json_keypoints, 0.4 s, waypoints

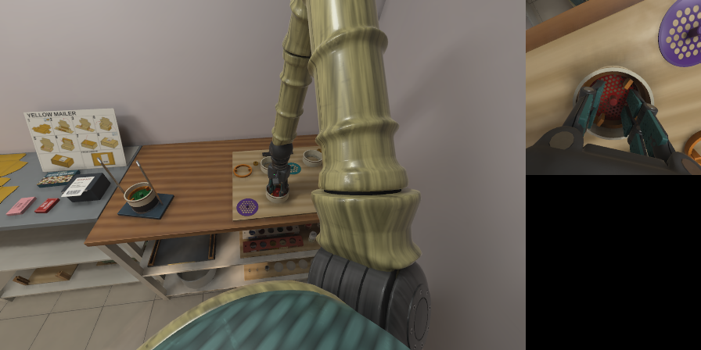R 481 -507 41, 0 1 -100, 96 27 0, 39. Base. Head -44 43. Camera 110 -59 677, 53 -51 -68, -69 -72 0
{"arm": {"points": [481.0, -507.7, 160.9, 452.4, -515.1, 40.9, 509.7, -499.1, 41.0]}, "base": [0.0, 0.0, 0.000], "head": [-0.767, 0.751]}

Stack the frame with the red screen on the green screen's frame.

{"arm": {"points": [480.7, -507.6, 172.9, 452.4, -515.2, 52.8, 509.8, -499.0, 53.0]}, "base": [0.2, 0.0, 0.000]}
